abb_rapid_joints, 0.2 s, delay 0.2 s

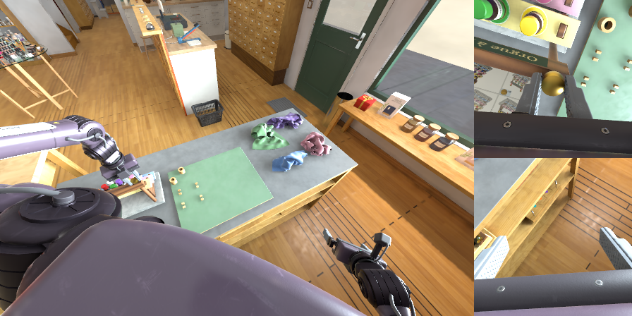R joints -45 19 7 135 -13 -49 28, 370 -259 233, 64 0 -77, 1 -100 0, 110. L joints 53 109 -85 104 -57 5 148, 245 569 246, 0 0 -100, 88 -47 0, 27. Torso joints 931. Base. Camera 120 33 835, 56 25 -79, 41 -91 0
T_ROB_R: MoveAbsJ [-45.5,18.8,6.8,135.4,-12.7,-48.9,27.6], vmax, fine, tool0;
T_ROB_R: g_MoveTo 110.0;
T_ROB_L: MoveAbsJ [53.0,109.4,-85.5,103.7,-57.5,4.5,147.8], vmax, fine, tool0;
T_ROB_L: g_MoveTo 26.7;
Set_torso [931.3];
Set_base [0.0,0.0,0.0];

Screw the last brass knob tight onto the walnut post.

T_ROB_R: MoveAbsJ [-45.5,18.8,6.7,135.4,-12.5,-48.9,27.4], vmax, fine, tool0;
T_ROB_L: MoveAbsJ [47.9,109.5,-82.1,103.6,-55.7,5.6,98.7], vmax, fine, tool0;
T_ROB_L: g_MoveTo 0.2;
